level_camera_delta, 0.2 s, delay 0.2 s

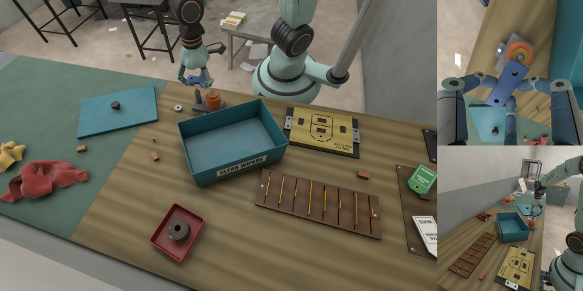R -99 497 583, -1 100 1, -30 0 -95, 32, tips 0 -30 132, 17 12 131, -18 12 131. Base. Camera 619, -5 84 54, 100 6 0

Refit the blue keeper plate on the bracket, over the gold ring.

R512511491500500499485t500507497i500493498m500495499 B500500500
